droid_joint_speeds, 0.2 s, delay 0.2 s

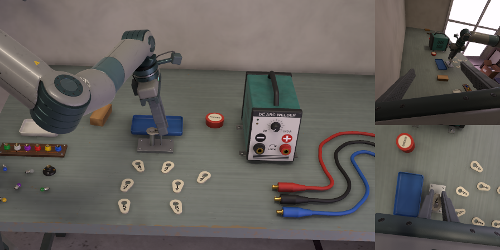R joints 20 63 -30 101 -130 84 -107, 536 -555 70, 16 -18 -97, -75 -66 0, 21. L joints 18 0 -14 132 -127 90 -2, 508 -62 313, 32 -87 -37, -82 -45 34, 128. Torso joints 802. Camera -372 -1409 964, 62 53 -58, 66 -75 3

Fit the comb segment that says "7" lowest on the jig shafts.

[-0.03, -0.06, -0.04, -0.09, -0.07, -0.10, -0.02, 0.92, 0.00, 0.00, 0.00, 0.00, 0.00, 0.00, 0.00, 0.00, 0.000]
